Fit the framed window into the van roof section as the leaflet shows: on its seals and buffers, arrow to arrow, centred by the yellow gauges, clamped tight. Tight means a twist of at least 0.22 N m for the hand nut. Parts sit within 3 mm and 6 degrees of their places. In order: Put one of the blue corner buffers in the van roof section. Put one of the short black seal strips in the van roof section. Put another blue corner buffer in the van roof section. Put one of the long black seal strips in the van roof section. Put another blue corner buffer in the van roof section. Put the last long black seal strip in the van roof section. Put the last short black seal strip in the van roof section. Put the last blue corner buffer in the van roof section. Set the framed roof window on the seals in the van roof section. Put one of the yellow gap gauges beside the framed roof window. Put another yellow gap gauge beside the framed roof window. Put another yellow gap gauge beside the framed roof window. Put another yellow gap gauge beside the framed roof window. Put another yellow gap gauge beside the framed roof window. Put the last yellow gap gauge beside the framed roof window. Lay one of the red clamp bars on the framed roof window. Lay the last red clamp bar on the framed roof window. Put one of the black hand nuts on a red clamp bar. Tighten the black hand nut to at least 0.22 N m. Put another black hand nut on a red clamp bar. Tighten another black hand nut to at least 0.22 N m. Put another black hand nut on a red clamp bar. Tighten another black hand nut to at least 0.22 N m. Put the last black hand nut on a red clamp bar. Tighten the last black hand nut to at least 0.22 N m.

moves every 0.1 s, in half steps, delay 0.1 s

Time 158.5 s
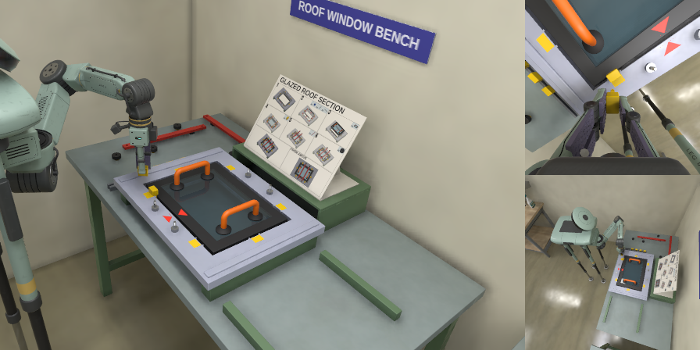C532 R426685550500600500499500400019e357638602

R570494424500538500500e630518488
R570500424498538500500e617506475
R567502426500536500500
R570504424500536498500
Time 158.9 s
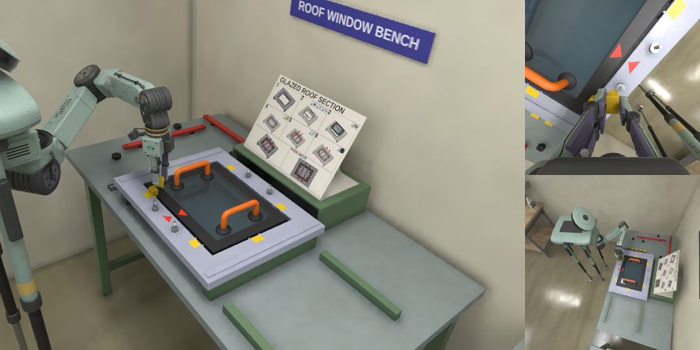C532 R441684534499600500470500404019e384640597

R571506427499536498500
R571506427499538498500e589504447
R569508428500538498500e582502441
R569512426500536498500e580508439
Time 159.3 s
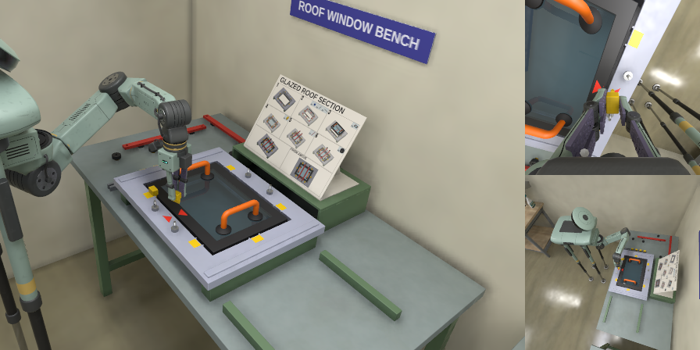C532 R457686517499600500445500417019e405641585

R566518429499534498500e574514440
R558528440499530498500e562520449
R547538452499526498500e547524460
R532546469500518498500
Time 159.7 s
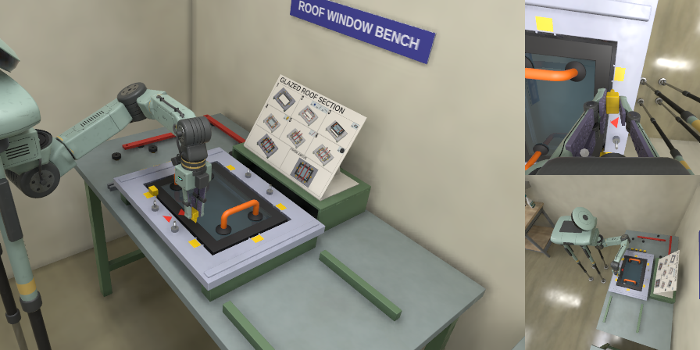C532 R471692501499600500424500434019e420645574

R517548488500508498500
R507536498
R500524500
R500512500
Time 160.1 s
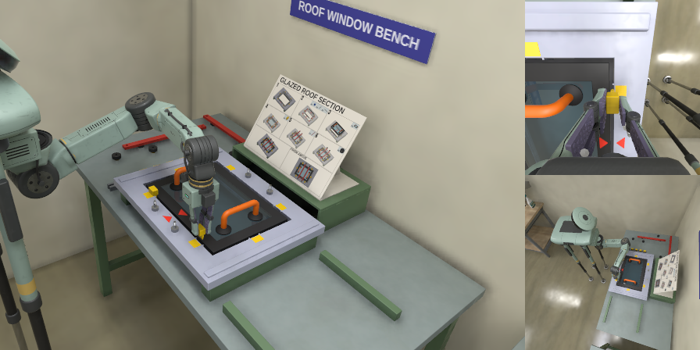C532 R474699500500600501422500437019e422649573

hold
hold
hold
R500502502
R501504502
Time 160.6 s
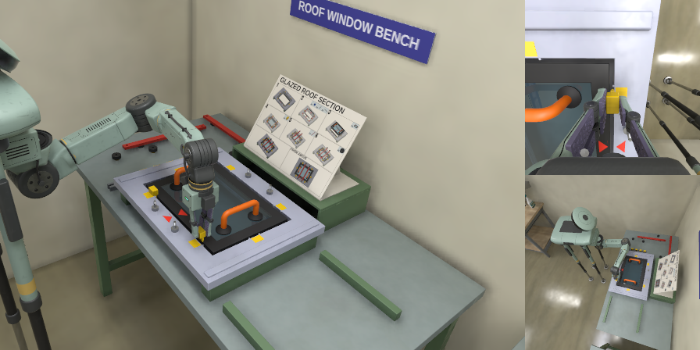C532 R474700500500600501422500437019e422649573

R501508502
R501510502
R500510500
R500512500
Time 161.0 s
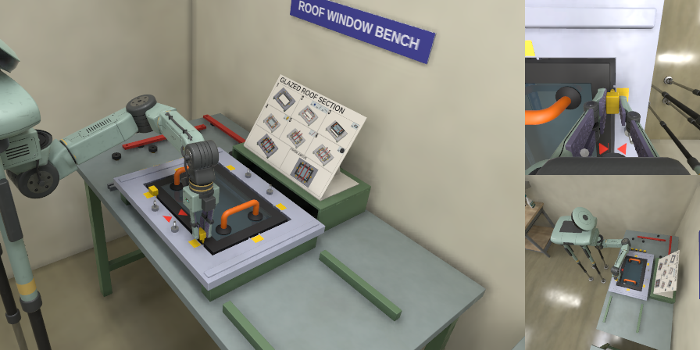C532 R474702500500600500422500437019e422651573

R500512500
R500512500
R500510500
R500510500e497498503
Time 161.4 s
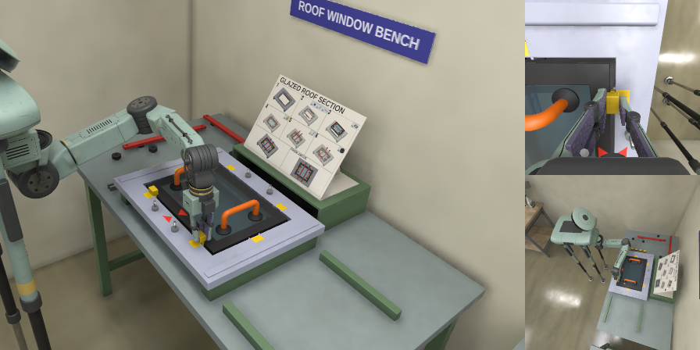C532 R474705500500600501422500437019e423652574

R500510500
R500510500
hold
hold
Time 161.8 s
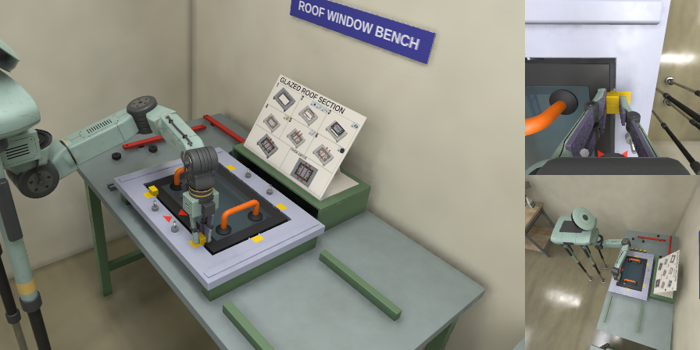C532 R474706500500600500422500437019e422652574

R500504500500500500512
R500502500
R500490500
R498474501
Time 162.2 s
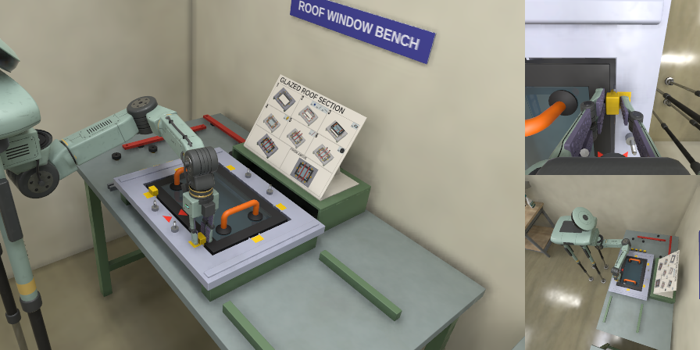C532 R474706500500600500422500437032e422652574

R494456507500496500500
R489444520500492500500
R475448545500482500500e460468530
R461458567500472500506e441470550
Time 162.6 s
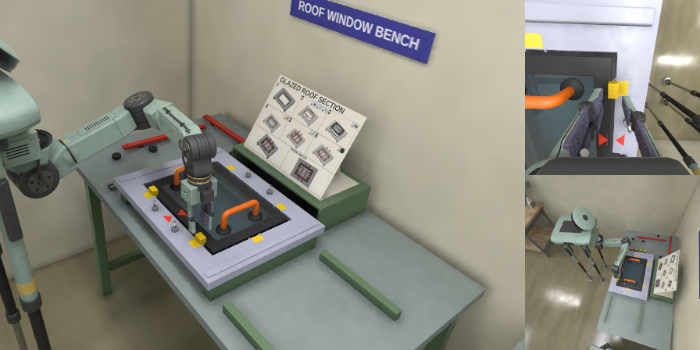C532 R470694507501600500429501429032e417646577

R454464580500466502500e431476557
R451470585500464502500e424482558
R450474587501464502500e421486555
R448474586501464502500e416488552
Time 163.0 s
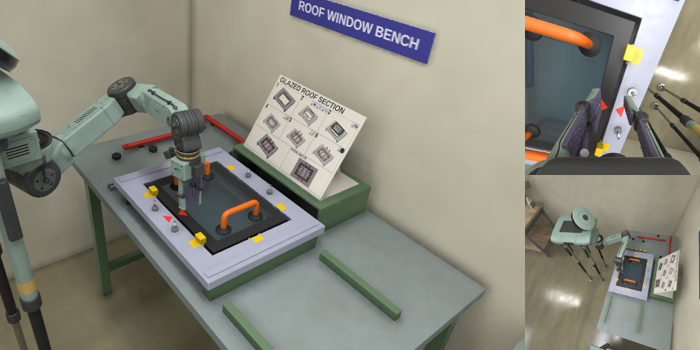C532 R459687525500600500451500413037e401642590

R449476584500464500500e415490545
R451478585500464500500e412492541
R450478587500464502500e412494534
R450478589501464502500e411496530
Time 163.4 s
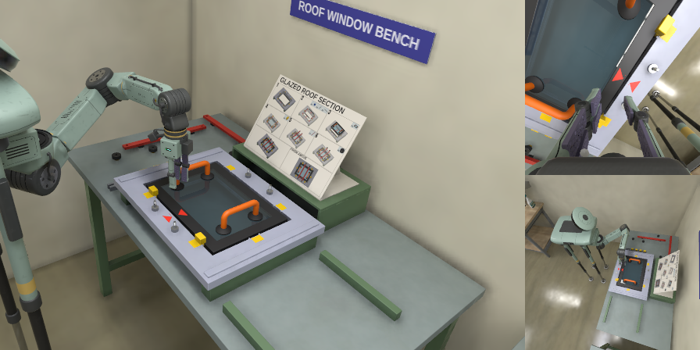C532 R449683542501600500473500404037e381641599

R451484585501466502500e414500523
R451492585500466502500e413506520
R450502587500464502500e413512518
R450512587500464500500e414514514
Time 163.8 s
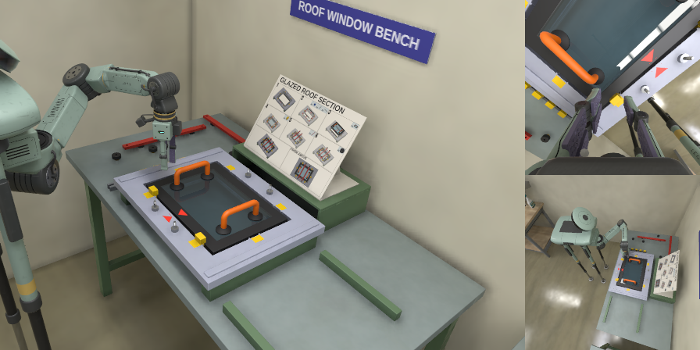C532 R436681563500600500503499400037e361642604

R451524583502466500500e417520511
R451534583502466500500e420524508
R454538581500466502500e425526505
R453538583500466502500e426522499
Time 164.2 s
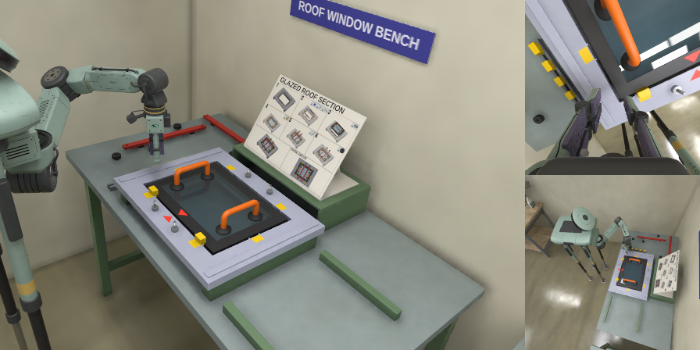C532 R426689581500600499529499404037e343647605

R454538581502466500500
R452540579502466500500
R452542579502466500500
R457546576502468500500
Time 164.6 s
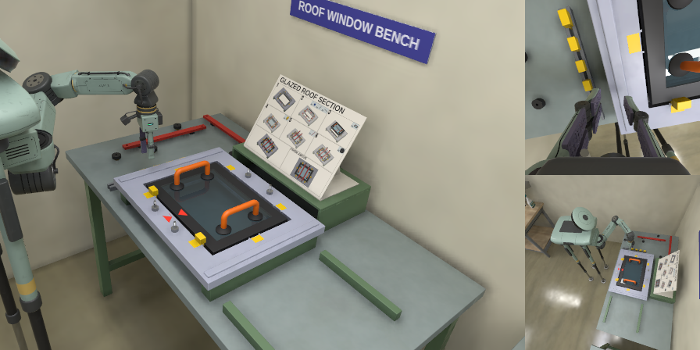C532 R415698599500600500552500415037e328654604

R467550560500476500500e459522492
R475556543500482500500
R484552525502490500500
R492544515502494500500
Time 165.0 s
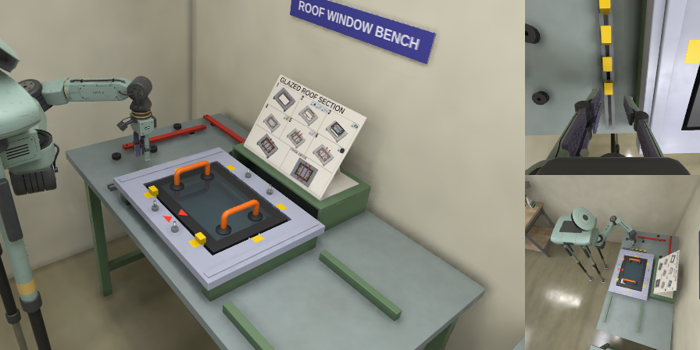C532 R410708607500600500561500421037e321660603

R496532507
R497522503
hold
R500504500
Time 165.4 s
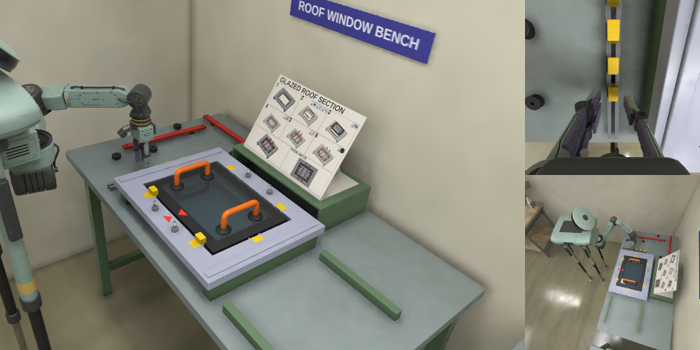C532 R410713608500600500563500422037e320663603

hold
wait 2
R500510498
R500522498
R502532499
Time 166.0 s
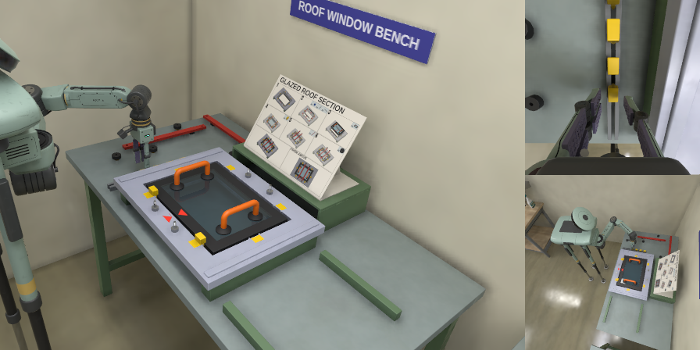C532 R410716608500600500562500422037e320664604

R500534498
R500530500e498506500
R500522500500498500500e500502500
R500514500
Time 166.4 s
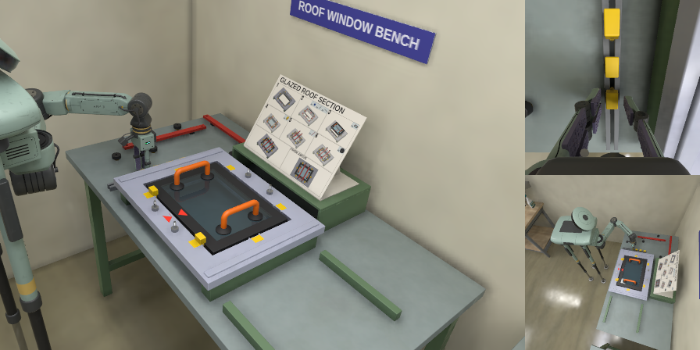C532 R410722608500600500563500422037e320666604

R500508500
R500504500
hold
R500500500500500500474
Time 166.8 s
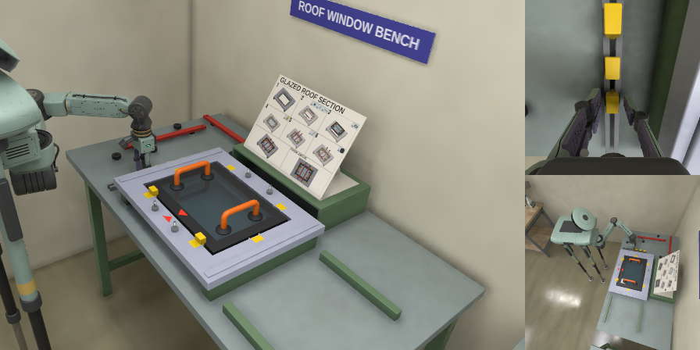C532 R410723607500600500563500422037e320667604

hold
hold
hold
hold
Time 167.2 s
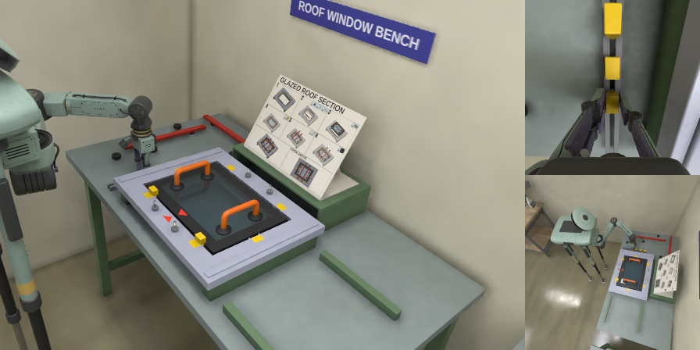C532 R410723607500600500563500422020e320667604

hold
hold
hold
hold
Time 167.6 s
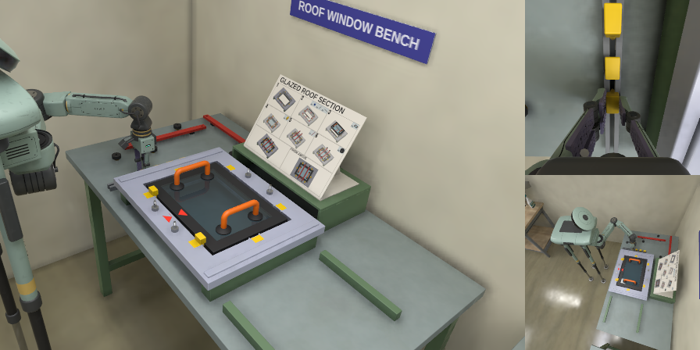C532 R410723607500600500563500422019e320667604

hold
R500486500
R500468498
R503446495
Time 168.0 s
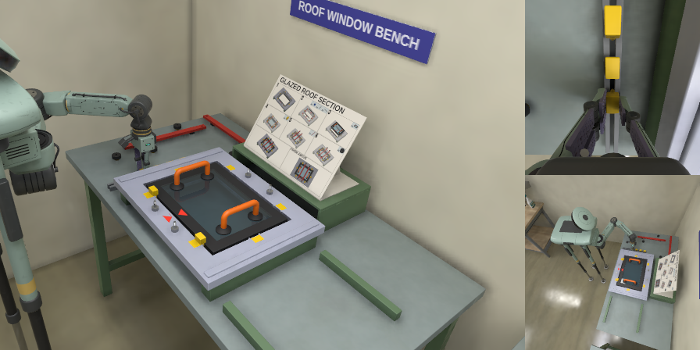C532 R410718607500600500563500422019e320665604

R511426490
R523414481e527450500
R535408467e539442501
R541416458e549446501
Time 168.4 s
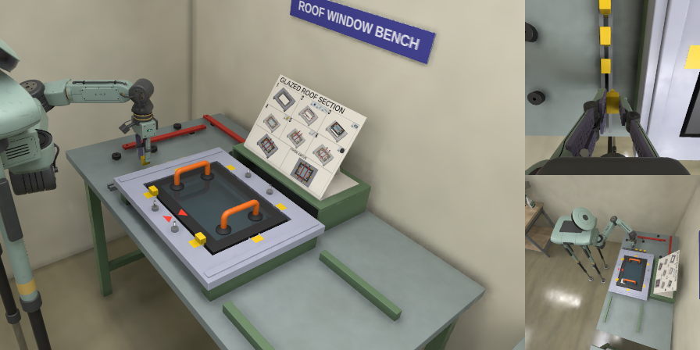C532 R415702603500600500563500423019e325655604

R548422454e555450501
R556434446e566452499
R564444437e574458499
R567450436e577460496
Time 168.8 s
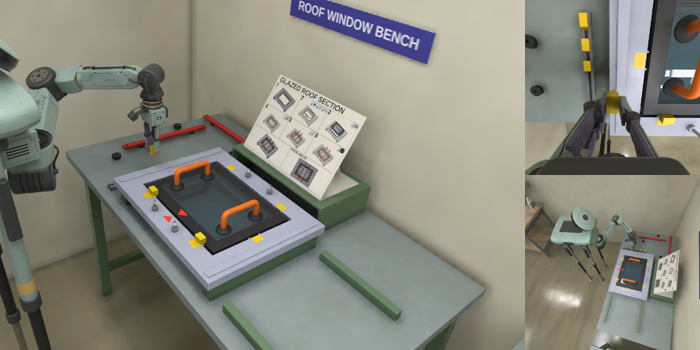C532 R427687591500600500563501423019e339645604

R570450432e580458490
R567454434e579462486
R570458432
R573472429e595494490
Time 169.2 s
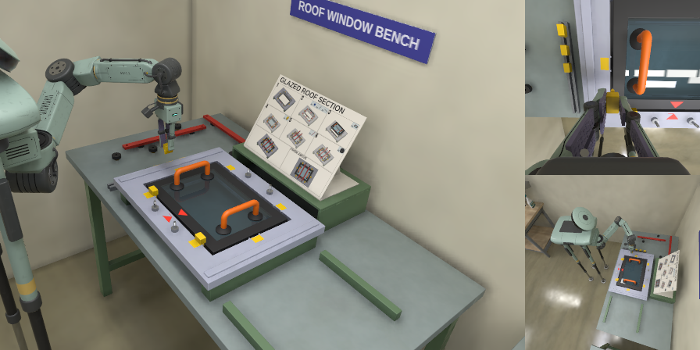C532 R444675575499600500563501423019e358636601

R575488427e597504488
R574496429
R577498426
R575500426e592504469
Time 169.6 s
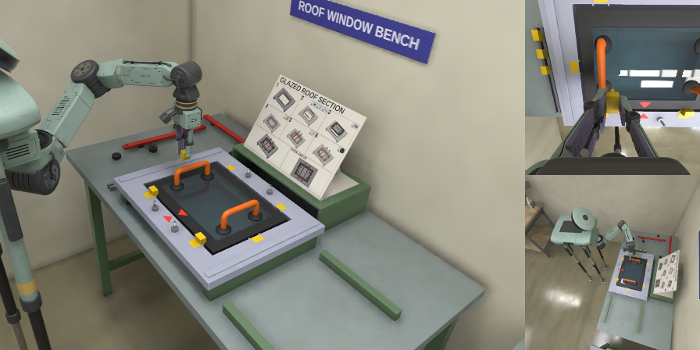C532 R461674559499600500563501423019e380636597

R575500427e596516468
R577502428e592512458
R577504426e584502448
R575506427e578500442
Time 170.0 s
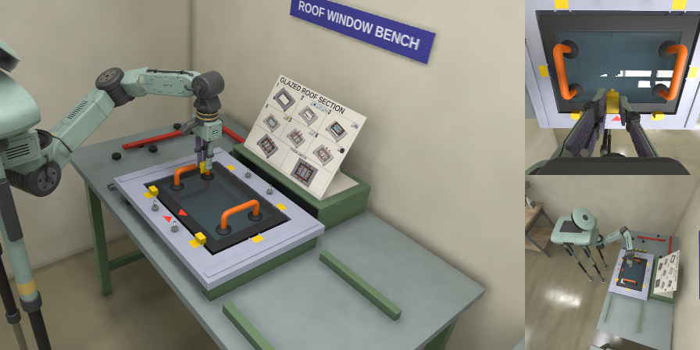C532 R476675545499600500563501423019e400637587

R575506426e577500436
R577506428e574504431
R577506426e569506426
R577510426e569510420
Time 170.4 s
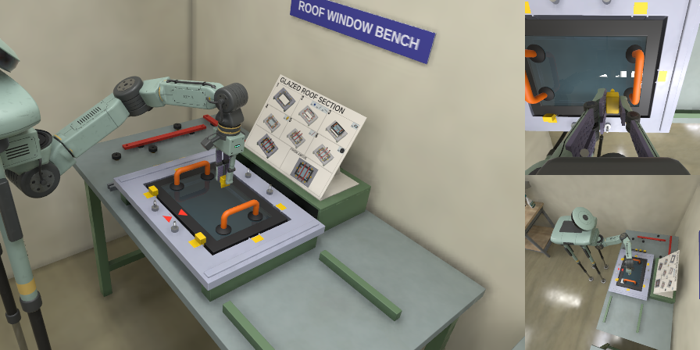C532 R493676528499600500563501423019e417638571

R574514429e563514416
R566532438e552524428
R558552448e542532444
R542566463e531534466
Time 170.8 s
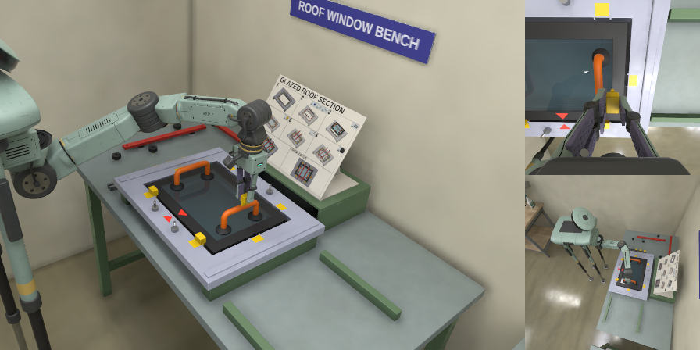C532 R508684513499600500563501422019e430643555

R529570474e520534484
R518566486
R509552496
R502538500
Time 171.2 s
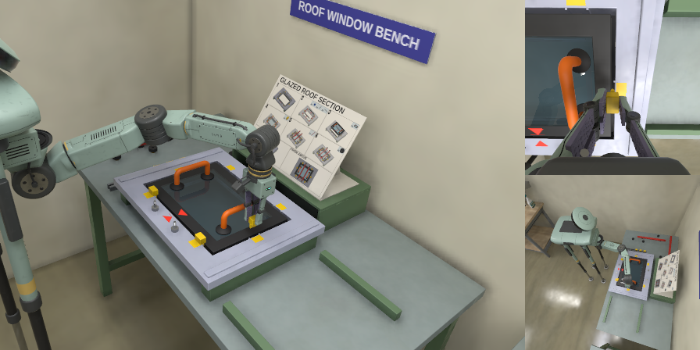C532 R512698510500600500563500422019e434650553

R500524502
R500510500
hold
R500500500
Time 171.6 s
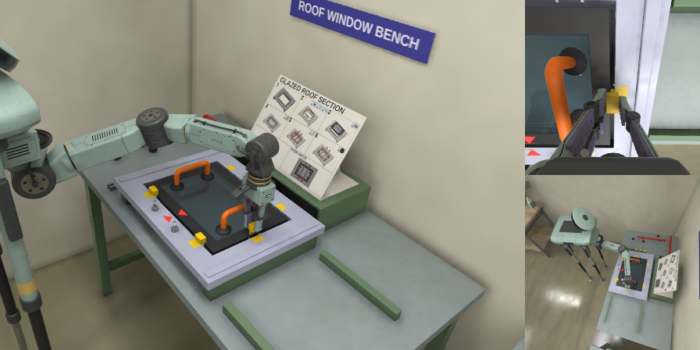C532 R512700510500600500563500422019e434652554

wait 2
R500502500
R501504502
R501508502
R500510500
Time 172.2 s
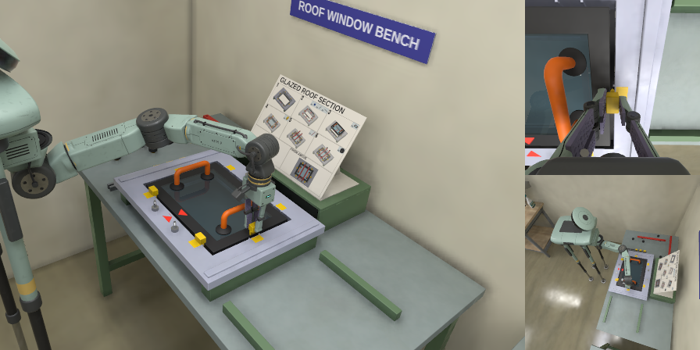C532 R512701510500600500563500422019e434652554

R500510500
R500510500
R500512500
R500512500
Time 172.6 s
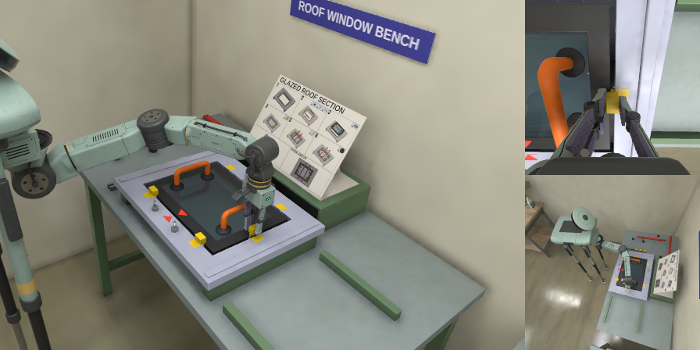C532 R512703510500600500563500423019e434654555

R500512500
R500510500
R500510500
R500510500e498496501
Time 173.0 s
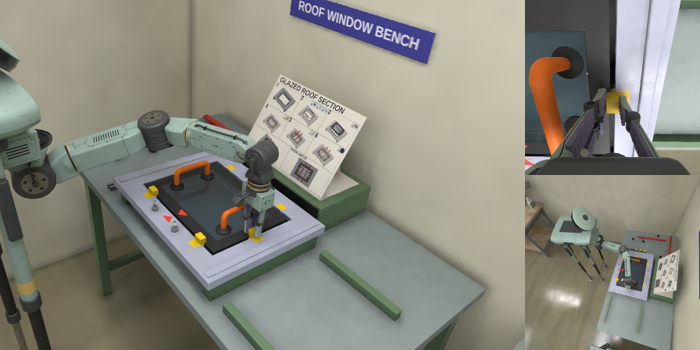C532 R512706510500600500563500422019e434655555

R500508500e498496501
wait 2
R500504500500500500512
R500502500
R500490500
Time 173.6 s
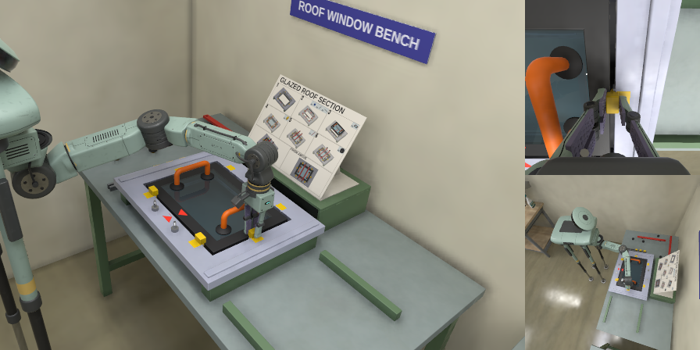C532 R512706510500600500563500422019e434654555

R500472500
R498444501
R495424505500500500518
R486416515e486458497
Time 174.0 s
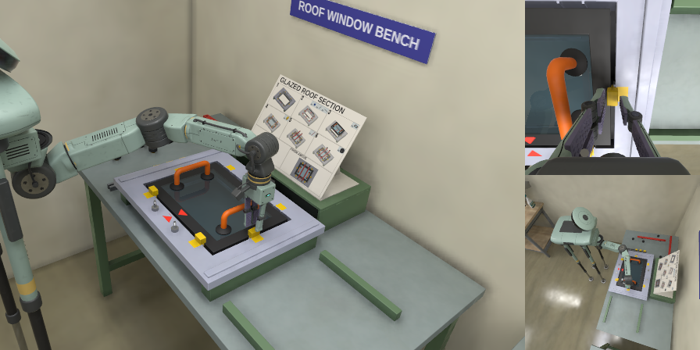C532 R511693511500600500563500422035e433650554

R474422531e475456517
R456448553e463466551
R440472572e450478579
R431486580e440486588
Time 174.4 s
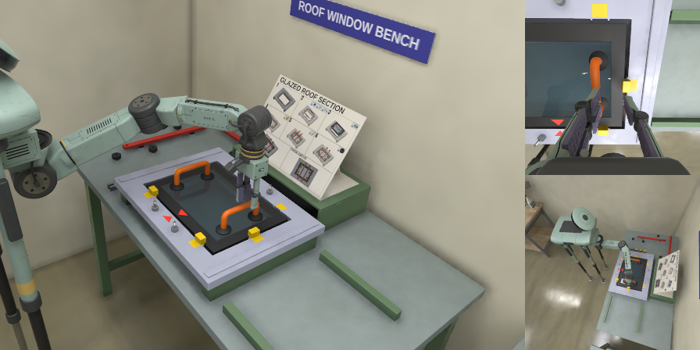C532 R500682524501600500563500422038e425642564

R431492582e435488583
R431494584e429492580
R428494586e427494573
R429496584e426498567
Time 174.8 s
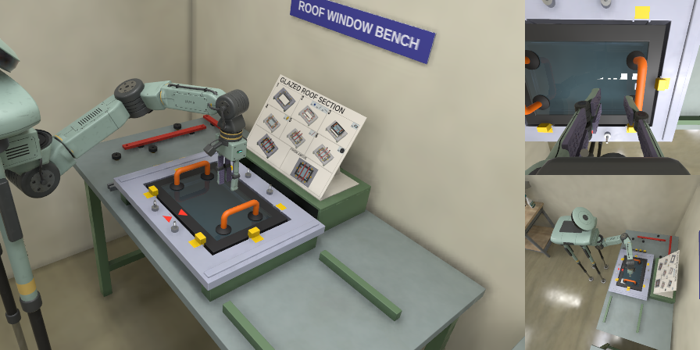C532 R485681542501600500563499423038e409640582

R431498582e426500560
R431498582e423502556
R428498586e418506552
R429500584e417510546
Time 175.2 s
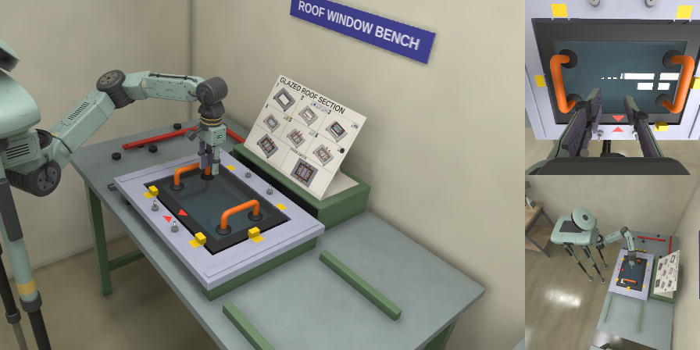C532 R471680557501600500563499422038e391640594

R428502586e416512542
R429502584e417512536
R431502582e419514530
R431508584e418518526
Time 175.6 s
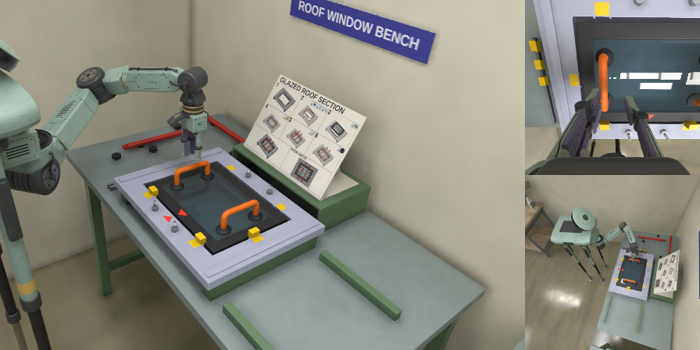C532 R455681576501600500563499422038e372643603

R433516581e423522523
R434530579e423530521
R434542579e424534517
R437548575e425532511
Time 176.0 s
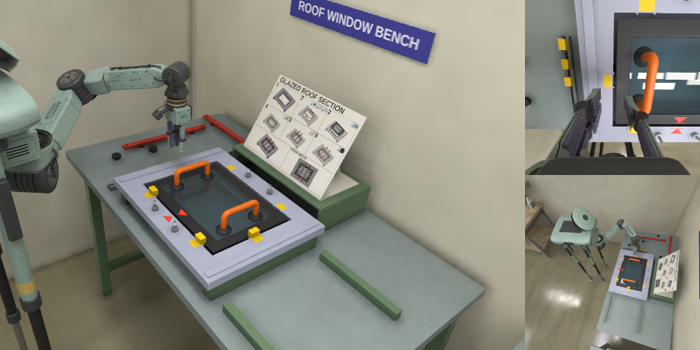C532 R441687593501600500563499422038e354650607

R439548574e424510500
R440550572e425504494
R441550568e435520497
R451556558
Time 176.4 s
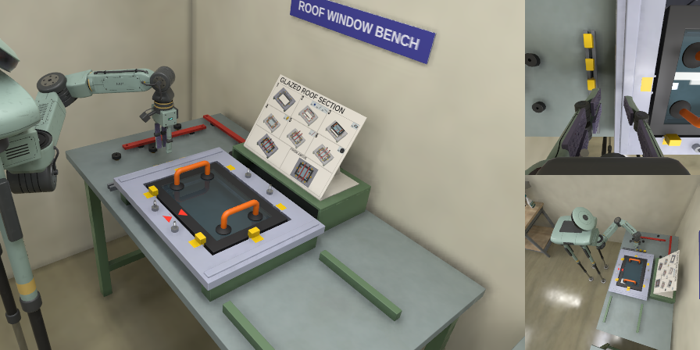C532 R427698609500600500563500422038e338654607

R463560545
R475556529
R486550517
R494536507
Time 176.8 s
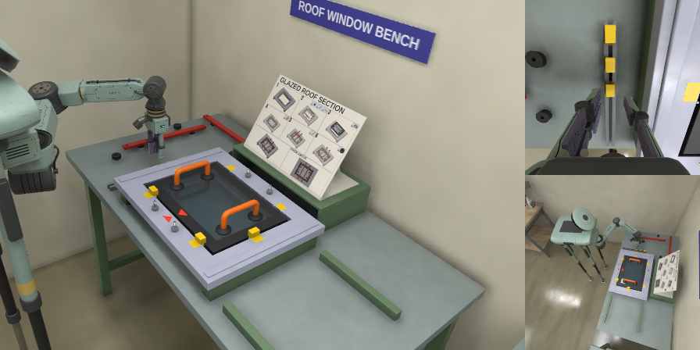C532 R421711616500600500563500422038e332662607

R497524503e498502500
R500512502e498498500
R500502500
hold
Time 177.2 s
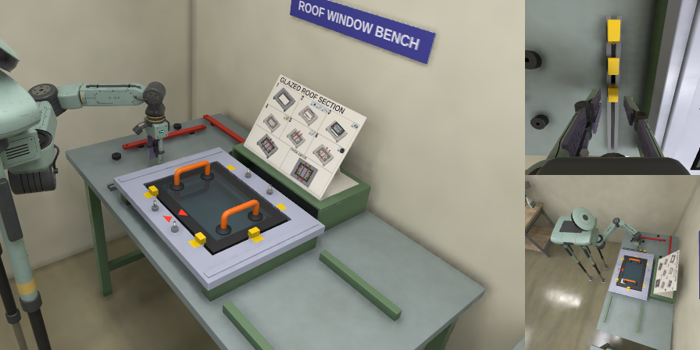C532 R421713616500600500563500422038e331663607

R500500500
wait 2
R500512500
R500524498
R500532498
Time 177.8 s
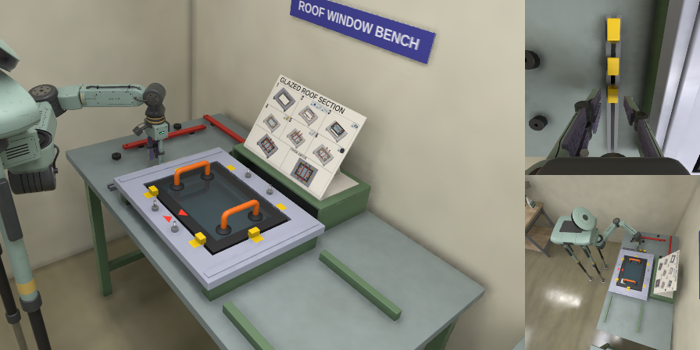C532 R421716616500600500563500422038e331664607

R500534500
R500530500
R500524500
R500514500
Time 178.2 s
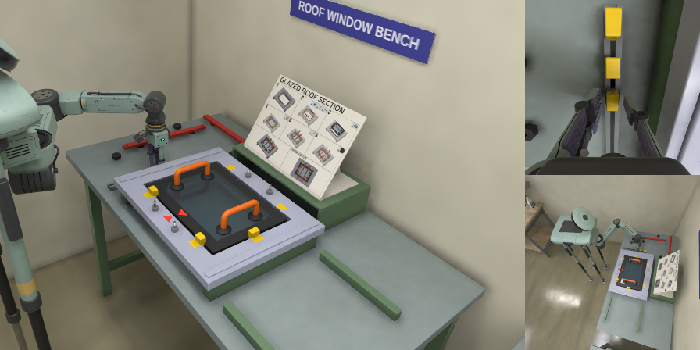C532 R421722616500600500563500423038e331668608

R500508500
hold
hold
R500500500500502500473
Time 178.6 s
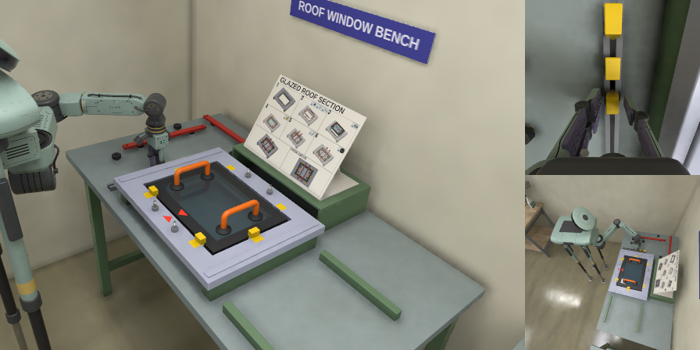C532 R421723616500600500563500422038e331668608

hold
hold
hold
hold
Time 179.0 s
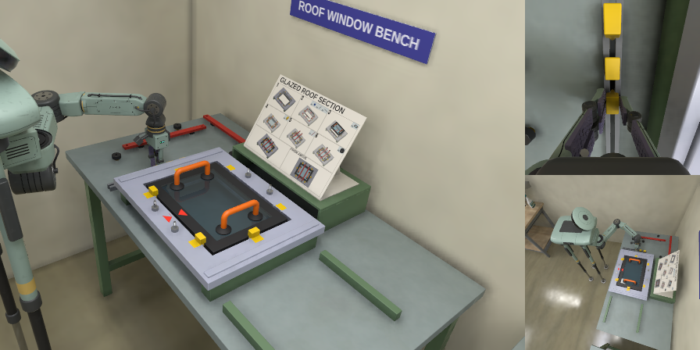C532 R421724616500600500563500422020e331668608

hold
hold
hold
hold
